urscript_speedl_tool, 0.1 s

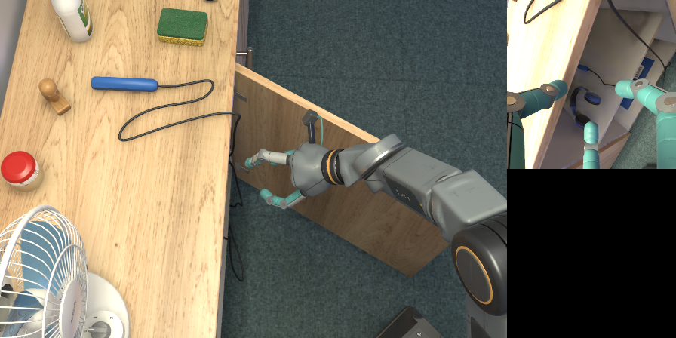R 18 1046 411, -74 65 20, 62 76 -17, 60, tips 0 -38 147, 33 19 146, -33 19 147. Camera 1779, 0 93 37, 100 0 0

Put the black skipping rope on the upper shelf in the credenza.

speedl(in_tool([0.001, -0.069, -0.057, 0.00, 0.00, 0.00]), a=5)
rq_move(148)
set_thumb([0.000, 0.000, 0.000])
set_index([0.000, 0.000, 0.000])
set_middle([0.000, 0.000, 0.000])
